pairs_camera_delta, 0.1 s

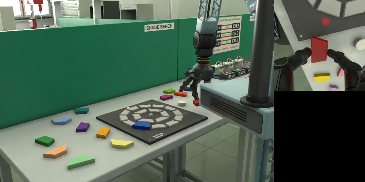R 303 37 1352, 1 95 31, -41 -28 87, 37, tips 0 -32 177, 30 125 157, 0 29 179, -30 125 157. Base. Camera 496, -3 -96 -29

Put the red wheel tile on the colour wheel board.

position x=-35 y=+3 z=-6 rotation rx=-0.6 ry=-21.6 rz=-6.4 grip=-15 thumb thumb_x=+0 thumb_y=+5 thumb_z=-2 index index_x=+0 index_y=+1 index_z=+0 middle middle_x=+0 middle_y=-11 middle_z=-3 ring ring_x=+0 ring_y=+1 ring_z=+0 | base forward=+0 left=+0 turn_left=+0.0
